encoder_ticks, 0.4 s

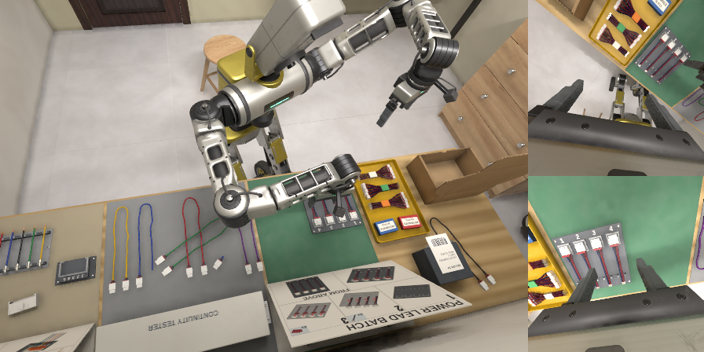R joints 95 23 -82 97 96 -99 100, 422 -49 119, 0 0 -100, -42 -91 0, 70. L joints -26 136 57 99 -46 100 -134, 367 226 305, 0 0 -100, 0 -100 0, 110. Torso joints 302. Base. Camera 544 -452 914, -33 34 -88, 60 79 8
3129,2308,1111,3157,3136,923,3186,70,1748,3595,2693,3175,1521,3184,519,110,302,0,0,2048

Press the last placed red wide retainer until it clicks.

3153,2297,1134,3175,3169,897,3221,70,1748,3595,2693,3175,1521,3184,519,110,302,0,0,2048
